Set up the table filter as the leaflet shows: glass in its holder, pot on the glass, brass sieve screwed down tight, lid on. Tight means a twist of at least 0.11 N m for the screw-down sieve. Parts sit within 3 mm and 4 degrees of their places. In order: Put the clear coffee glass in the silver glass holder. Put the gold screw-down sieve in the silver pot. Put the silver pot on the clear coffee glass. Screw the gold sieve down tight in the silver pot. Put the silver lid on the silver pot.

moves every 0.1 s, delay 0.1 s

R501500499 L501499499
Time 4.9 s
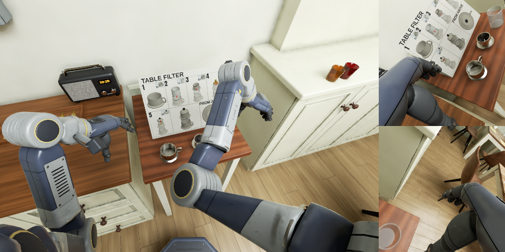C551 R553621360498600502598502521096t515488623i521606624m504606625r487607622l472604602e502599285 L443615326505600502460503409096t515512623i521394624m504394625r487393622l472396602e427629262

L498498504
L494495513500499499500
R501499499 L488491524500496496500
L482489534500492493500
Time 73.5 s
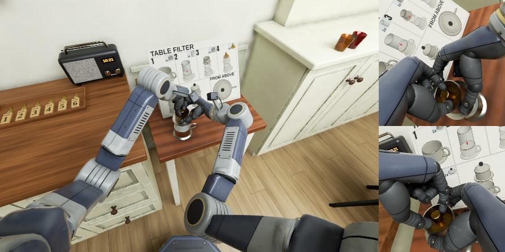C552 R493627365418557496495500600052t515513624i524579625m506580625r490543556l478542551e512614269 L492622365500600500459500409009t516471624i516438625m507455569r490459563l478460556e439612291

Lt497485497i502516496
hold
Lt498485496i503515495
Lt499484495
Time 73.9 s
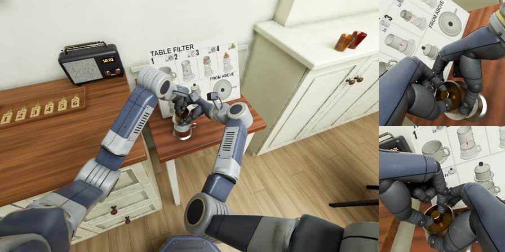C552 R493627365418557496495500600052t515513624i524579625m506580625r490543556l478542551e512614269 L492621365500600500459500409005t514468624i516441625m507455569r490459563l478460556e439612291

Lt499483495i504515494
Li503516494
Lt500482496
Li501516494
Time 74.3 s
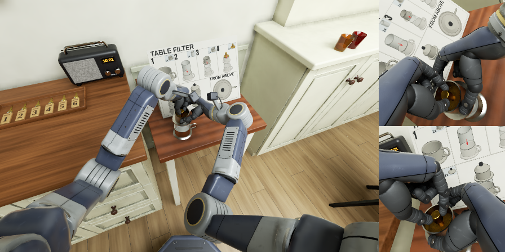C552 R493627365418557496495500600052t515513624i524579625m506580625r490543556l478542551e512614269 L492621365500600500459500409003t510466624i521442625m507455569r490459563l478460556e439612291

hold
Lt496497500i503503500
Lt495500500i503501500
Lt494501500i504499500
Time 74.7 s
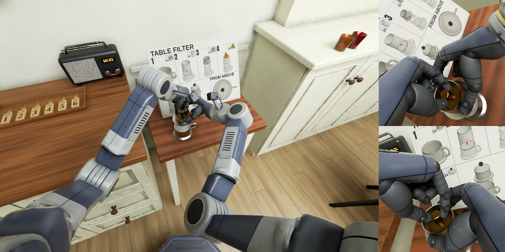C552 R493627365418557496495500600052t515513624i524579625m506580625r490543556l478542551e512614269 L492621365500600500459500409000t505464624i526443626m507455569r490459563l478460556e439612291

Lt498503500i502497500
Lt504506500i497494500
Lt510507500i490493500
Lt513506500i487495500
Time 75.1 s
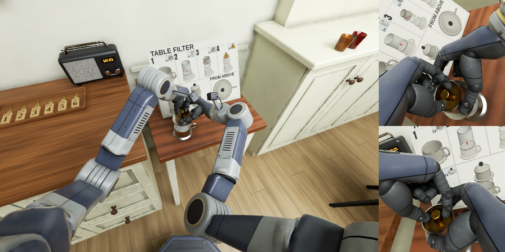C552 R493627365418557496495500600052t515513624i524579625m506580625r490543556l478542551e512614269 L492622365500600500459500409006t505468624i526439626m507455569r490459563l478460556e439612291

Lt510501499i491499499
Lt506494498i497507498
Lt502486497i501514497
Lt501484496i502516496
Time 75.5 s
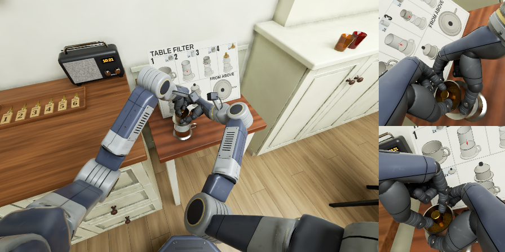C552 R493627365418557496495500600052t515513624i524579625m506580625r490543556l478542551e512614269 L492622365500600500459500409007t516469623i516439624m507455569r490459563l478460556e439612291

Lt497485497i502515496
Li503515495
Lt497485496
Lt498484495
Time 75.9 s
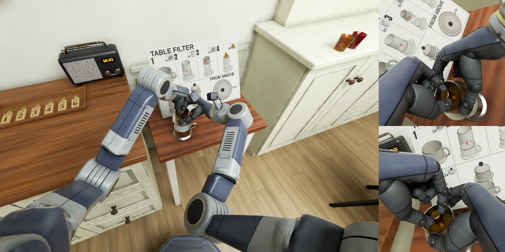C552 R493627365418557496495500600052t515513624i524579625m506580625r490543556l478542551e512614269 L492621365500600500459500409005t514467624i516441625m507455569r490459563l478460556e439612291

Lt499483495i503516494
Li504516494
Lt500482496i503516495
Li501517494
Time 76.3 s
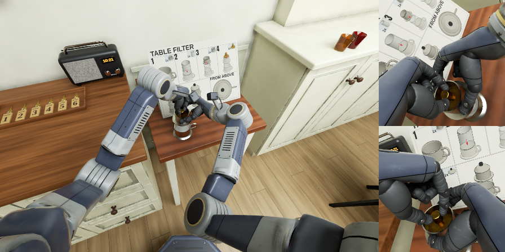C552 R493627365418557496495500600052t515513624i524579625m506580625r490543556l478542551e512614269 L492621365500600500459500409002t510466624i522442625m507455569r490459563l478460556e439612291

hold
Lt496499500i503501500
Lt495502500i504498500
Lt496503500i503497500
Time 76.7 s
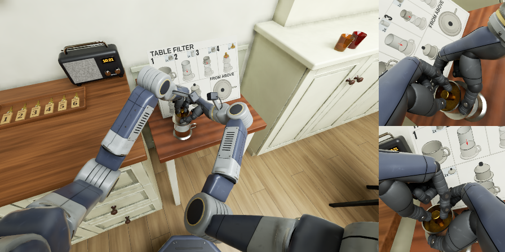C552 R493627365418557496495500600052t515513624i524579625m506580625r490543556l478542551e512614269 L492621365500600500459500409000t504463624i527445625m507455569r490459563l478460556e439612291

Lt501505500i499495500
Lt507507500i492493500
Lt513507500i488494500
Lt512503500i489497500
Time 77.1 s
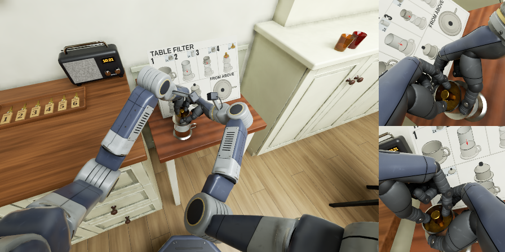C552 R493627365418557496495500600052t515513624i524579625m506580625r490543556l478542551e512614269 L492622365500600500459500409008t506469624i524438625m507455569r490459563l478460556e439612291

Lt507497499i494504499
Lt503489498i499511498
Lt501484496i502516496
Lt498485496i503516495
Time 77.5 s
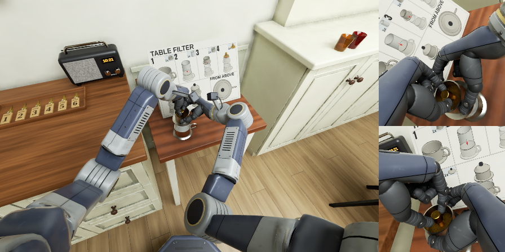C552 R493627365418557496495500600052t515513624i524579625m506580625r490543556l478542551e512614269 L492622365500600500459500409006t516468624i516440625m507455569r490459563l478460556e439612291

hold
Lt498485496
Lt498484496i503515495
hold
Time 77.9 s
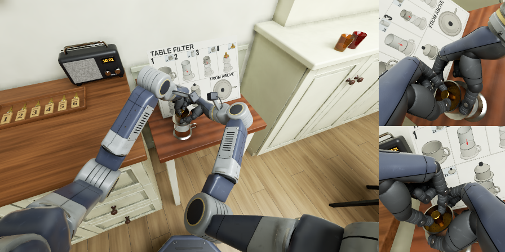C552 R493627365418557496495500600052t515513624i524579625m506580625r490543556l478542551e512614269 L492621365500600500459500409005t513467624i517441625m507455569r490459563l478460556e439612291

Lt499483496i503516495
Lt501483496i503516495
Lt502482496
Li500516494
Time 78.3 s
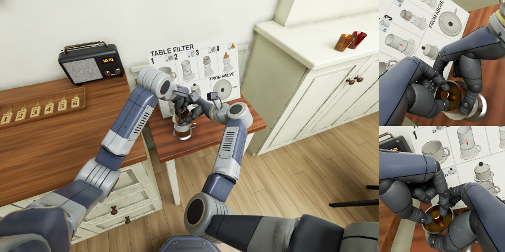C552 R493627365418557496495500600052t515513624i524579625m506580625r490543556l478542551e512614269 L492621365500600500459500409002t509465624i523442626m507455569r490459563l478460556e439612291

Lt496498499i502502499
Lt495501500i504500500
Lt495502500i504498500
Lt499504500i501497500
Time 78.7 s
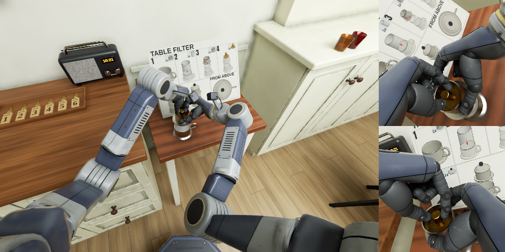C552 R493627365418557496495500600052t515513624i524579625m506580625r490543556l478542551e512614269 L492621365500600500459500409000t503464624i528444626m507455569r490459563l478460556e439612291

Lt505506500i495494500
Lt511507500i489493500
Lt513505500i488495500
L501500499t509500499i492500499
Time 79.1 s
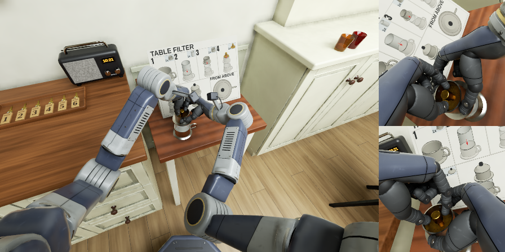C552 R493627365418557496495500600052t515513624i524579625m506580625r490543556l478542551e512614269 L492622365500600500459500409010t510470624i521437626m507455569r490459563l478460556e439612291

Lt504492498i497509498
Lt502485496i501515496
Lt501484496i502516496
L500499499t498485496
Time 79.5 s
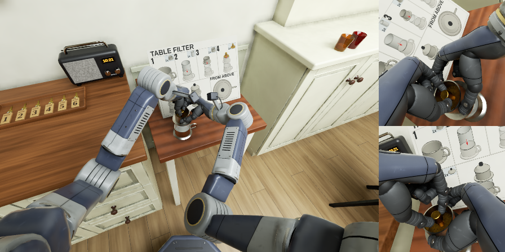C552 R493627365418557496495500600052t515513624i524579625m506580625r490543556l478542551e512614269 L492622365500600500459500409005t516468623i516441625m507455569r490459563l478460556e439612291

Li503515495
Lt497485496
Lt498484496i504515495
Lt498483496
Lt499482496i503516495
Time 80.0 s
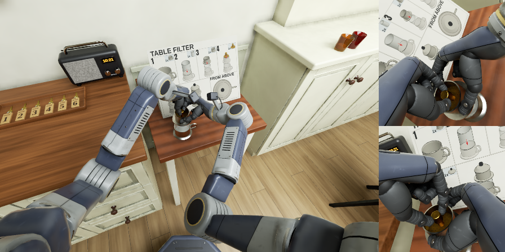C552 R493627365418557496495500600052t515513624i524579625m506580625r490543556l478542551e512614269 L492622365500600500459500409005t513467624i518441625m507455569r490459563l478460556e439612291

hold
Lt502482496i501516494
Li499516494
Lt495499499i504501499
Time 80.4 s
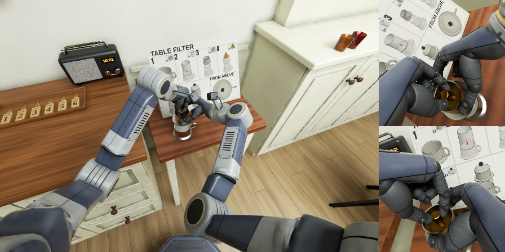C552 R493627365418557496495500600052t515513624i524579625m506580625r490543556l478542551e512614269 L492621365500600500459500409001t508465624i524443626m507455569r490459563l478460556e439612291

Lt494502500i504498500
Lt496503500i503497500
Lt502506500i498495500
Lt509507500i491493500
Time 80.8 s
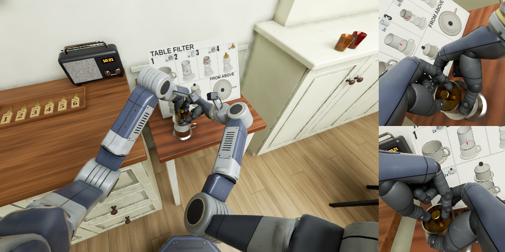C552 R493627365418557496495500600052t515513624i524579625m506580625r490543556l478542551e512614269 L492622365500600500459500409001t501465624i529443625m507455569r490459563l478460556e439612291

Lt513506500i487494500
Lt511502500i490498500
Lt507495499i496505499
Lt503487497i501513497
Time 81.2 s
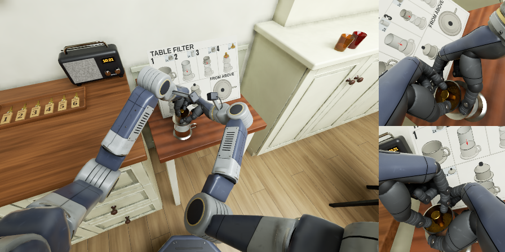C552 R493627365418557496495500600052t515513624i524579625m506580625r490543556l478542551e512614269 L492622365500600500459500409011t514471624i517436625m507455569r490459563l478460556e439612291

Lt501483496i502517496
Lt497485496i502515496
Li502515495
Lt498485495i503515494
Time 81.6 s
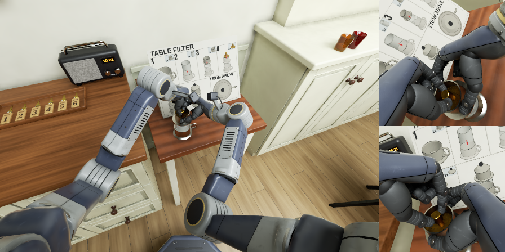C552 R493627365418557496495500600052t515513624i524579625m506580625r490543556l478542551e512614269 L492622365500600500459500409005t515468624i516441625m507455569r490459563l478460556e439612291

Lt499484495i504515494
Lt499483495i504515494
Lt499482496i503516495
Li502516495
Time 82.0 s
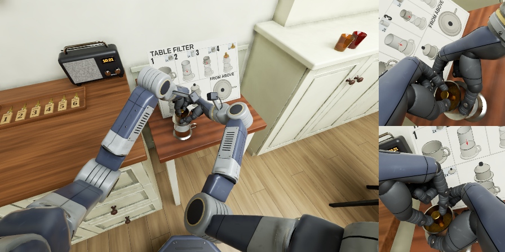C552 R493627365418557496495500600052t515513624i524579625m506580625r490543556l478542551e512614269 L492622365500600500459500409004t512467624i519441625m507455569r490459563l478460556e439612291

Lt502482496
Li499516494
Lt497498500i502501500
Lt495501500i504499500
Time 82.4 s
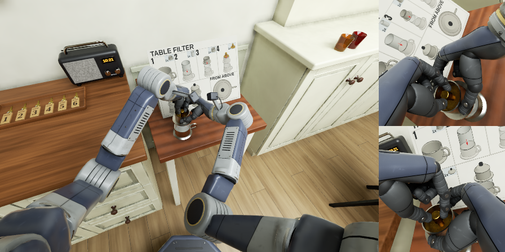C552 R493627365418557496495500600052t515513624i524579625m506580625r490543556l478542551e512614269 L492622365500600500459500409000t506464624i525444625m507455569r490459563l478460556e439612291

Lt495502500i503497500
Lt500504500i500496500
Lt506507500i493493500
Lt512507500i489494500
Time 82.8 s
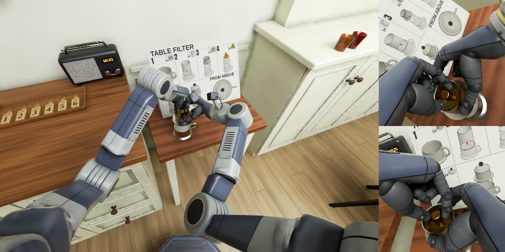C552 R493627365418557496495500600052t515513624i524579625m506580625r490543556l478542551e512614269 L492622365500600500459500409002t502465624i528442625m507455569r490459563l478460556e439612291

Lt512505500i488495500
Lt508498499i493502499
Lt504490498i498510498
Lt502484496i502516496
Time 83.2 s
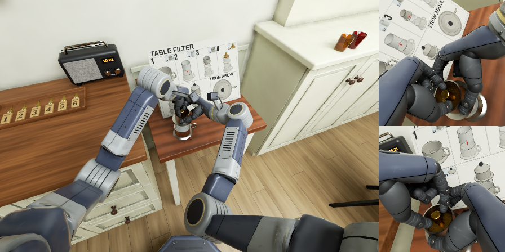C552 R493627365418557496495500600052t515513624i524579625m506580625r490543556l478542551e512614269 L492622365500600500459500409011t515471624i516436625m507455569r490459563l478460556e439612291

Lt498485496i503516495
hold
Lt498485496i503515495
hold
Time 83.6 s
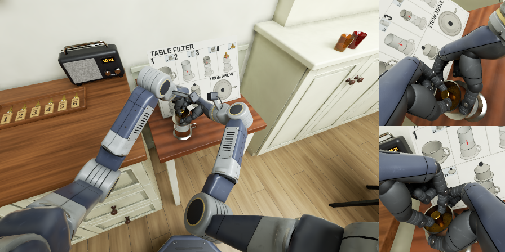C552 R493627365418557496495500600052t515513624i524579625m506580625r490543556l478542551e512614269 L492622365500600500459500409005t515468624i516441625m507455569r490459563l478460556e439612291

Lt499484496i503515495
Lt499483495i503516494
Lt500482496
Lt501482496i502516494
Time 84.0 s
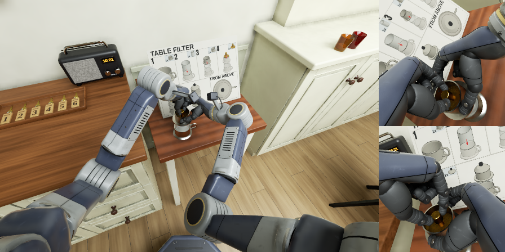C552 R493627365418557496495500600052t515513624i524579625m506580625r490543556l478542551e512614269 L492622365500600500459500409004t511467624i520441626m507455569r490459563l478460556e439612291

Li500517494
Lt496497500i503503500
Lt496500500i503500500
Lt495502500i504498500
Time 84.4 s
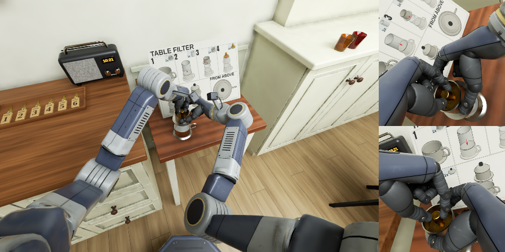C552 R493627365418557496495500600052t515513624i524579625m506580625r490543556l478542551e512614269 L492622365500600500459500409000t506463624i526444625m507455569r490459563l478460556e439612291

Lt498503500i502497500
Lt503506500i496494500
Lt510507500i490493500
Lt513506500i487495500
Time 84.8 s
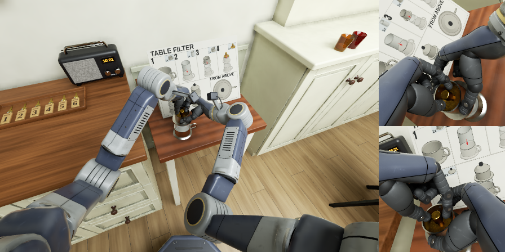C552 R493627365418557496495500600052t515513624i524579625m506580625r490543556l478542551e512614269 L492622365500600500459500409004t503466624i528441625m507455569r490459563l478460556e439612291

Lt510502499i491499499
Lt506494498i497507498
Lt502486497i501514497
Lt501483496i502516496
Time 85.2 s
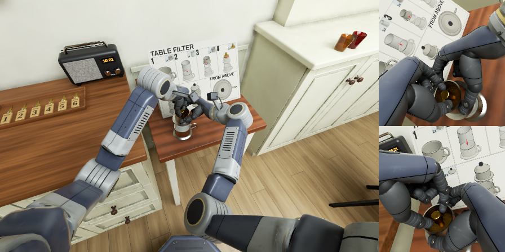C552 R493627365418557496495500600052t515513624i524579625m506580625r490543556l478542551e512614269 L492622365500600500459500409009t516470624i516438625m507455569r490459563l478460556e439612291

Lt497485497i502515496
Lt498485496i503515495
hold
Lt499484495i504515494
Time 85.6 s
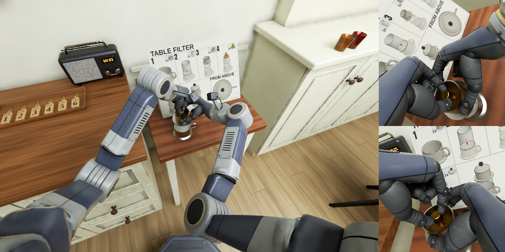C552 R493627365418557496495500600052t515513624i524579625m506580625r490543556l478542551e512614269 L492621365500600500459500409005t514467624i516441625m507455569r490459563l478460556e439612291

Lt499483495i504516494
Lt499482496
Li501516495
Li499516495
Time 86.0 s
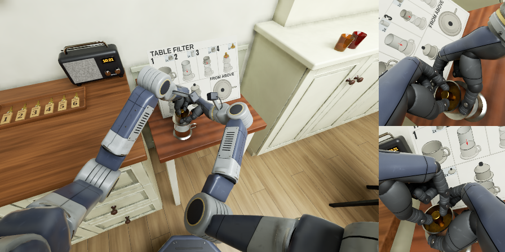C552 R493627365418557496495500600052t515513624i524579625m506580625r490543556l478542551e512614269 L492622365500600500459500409002t510466624i522442625m507455569r490459563l478460556e439612291

Lt504483496
Lt496499500i503501500
Lt495501500i505499500
Lt496502500i504497500
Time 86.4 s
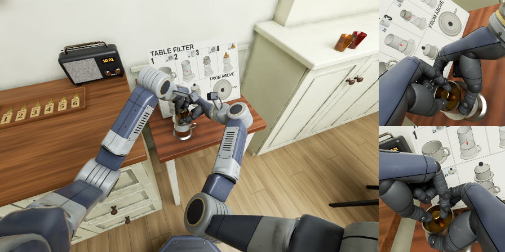C552 R493627365418557496495500600052t515513624i524579625m506580625r490543556l478542551e512614269 L492621365500600500459500409000t506464624i525444626m507455569r490459563l478460556e439612291

Lt501505500i499495500
Lt507507500i492493500
Lt512506500i488494500
Lt512503499i490497499
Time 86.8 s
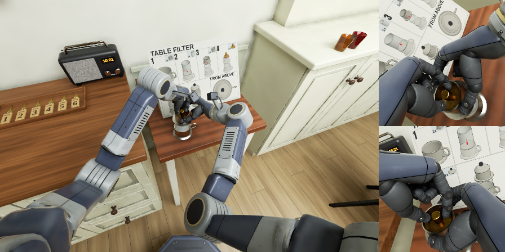C552 R493627365418557496495500600052t515513624i524579625m506580625r490543556l478542551e512614269 L492622365500600500459500409006t505468624i526439626m507455569r490459563l478460556e439612291

Lt507497499i494504499
Lt503489497i499511497
Lt501484496i502516496
Lt498485496i503515495
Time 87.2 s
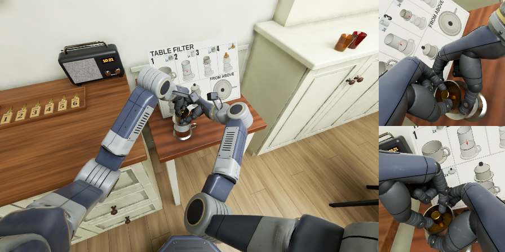C552 R493627365418557496495500600052t515513624i524579625m506580625r490543556l478542551e512614269 L492622365500600500459500409006t516469624i516439625m507455569r490459563l478460556e439612291

hold
Lt498485496i503515495
hold
L500500499t499484496i503516495
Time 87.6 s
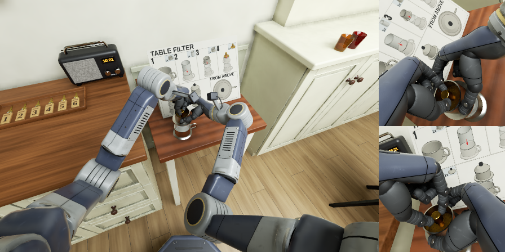C552 R493627365418557496495500600052t515513624i524579625m506580625r490543556l478542551e512614269 L492622365500600500459500409005t514467624i517441625m507455569r490459563l478460556e439612291

Lt499483496
Lt500482496i502516495
Li500516494
Lt503483496i499516494
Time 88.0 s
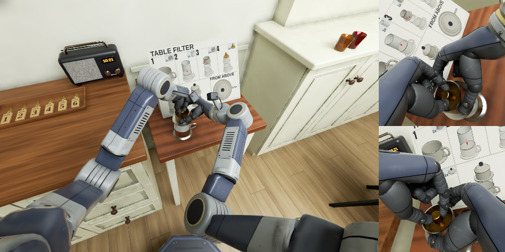C552 R493627365418557496495500600052t515513624i524579625m506580625r490543556l478542551e512614269 L492622365500600500459500409002t509466624i522442626m507455569r490459563l478460556e439612291

Lt497497500i503503500
Lt495500500i505500500
Lt495501500i505499500
Lt499503499i501497499
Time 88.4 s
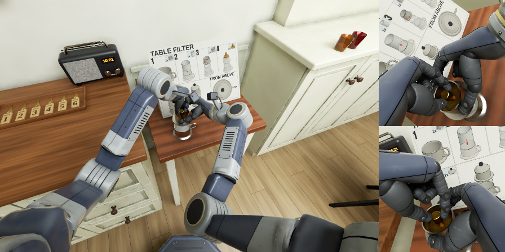C552 R493627365418557496495500600052t515513624i524579625m506580625r490543556l478542551e512614269 L492622365500600500459500409000t504464625i527444626m507455569r490459563l478460556e439612291

Lt505506500i495494500
Lt511507500i489493500
Lt513506500i488495500
Lt509500499i492500499
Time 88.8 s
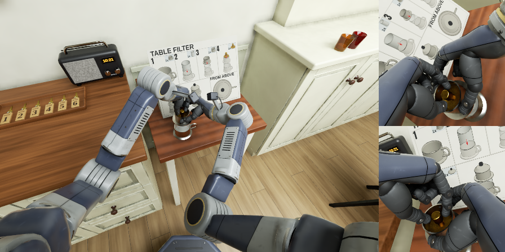C552 R493627365418557496495500600052t515513624i524579625m506580625r490543556l478542551e512614269 L492622365500600500459500409008t507469624i523438626m507455569r490459563l478460556e439612291

Lt505492498i498508498
Lt501485497i501515497
Lt501484496i502516496
Lt497486496i502515495
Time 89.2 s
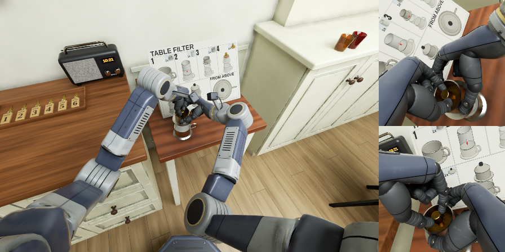C552 R493627365418557496495500600052t515513624i524579625m506580625r490543556l478542551e512614269 L492622365500600500459500409006t516468624i516440625m507455569r490459563l478460556e439612291

Lt498485496i503515495
hold
Lt498484495i504515494
Lt498483495i504516494
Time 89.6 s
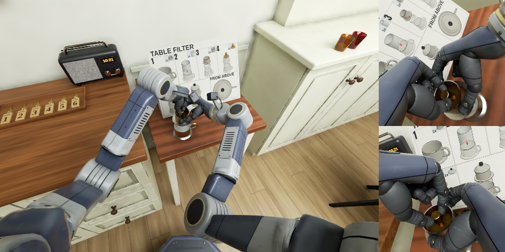C552 R493627365418557496495500600052t515513624i524579625m506580625r490543556l478542551e512614269 L492622365500600500459500409005t514467624i516441625m507455569r490459563l478460556e439612291

Lt498482496
Li501516494
Lt502483497i499516495
Li499516495
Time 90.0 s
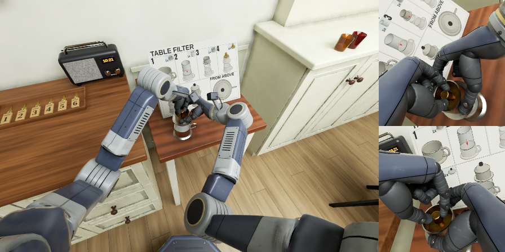C552 R493627365418557496495500600052t515513624i524579625m506580625r490543556l478542551e512614269 L492622365500600500459500409001t508465624i522442625m507455569r490459563l478460556e439612291

Lt496499500i504501500
Lt494501499i505499499
Lt497503499i503497499
Rt502538490i497479496m501480495 Lt502506500i498495500
